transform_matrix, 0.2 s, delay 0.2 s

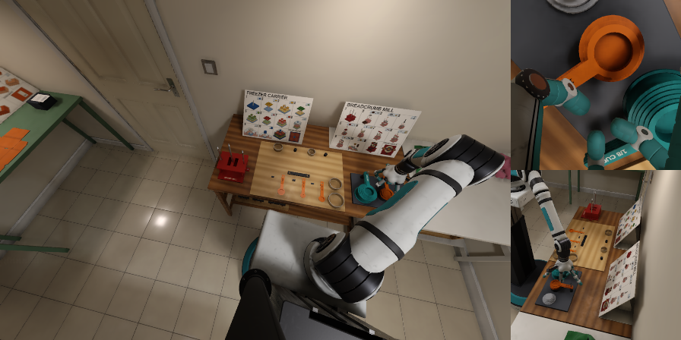R 591 -355 87, 1 -7 -100, -14 99 -7, 29, tips 0 -22 133, 112 -37 129, 13 18 133, -13 18 133, -113 -37 129. Base. Camera 4 204 964, 45 15 -88, 31 -95 0
matrix: -0.991 -0.136 0.012 0.591 -0.136 0.988 -0.069 -0.355 -0.002 -0.070 -0.998 0.087; gripper: 0.029; thumb: 0.000 -0.022 0.133; index: 0.112 -0.037 0.129; middle: 0.013 0.018 0.133; ring: -0.013 0.018 0.133; little: -0.113 -0.037 0.129
base: 0.000 0.000 0.000

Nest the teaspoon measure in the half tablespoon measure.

matrix: -0.991 -0.136 0.008 0.566 -0.136 0.989 -0.055 -0.259 0.000 -0.056 -0.998 0.084; index: 0.113 -0.037 0.129; little: -0.112 -0.036 0.129
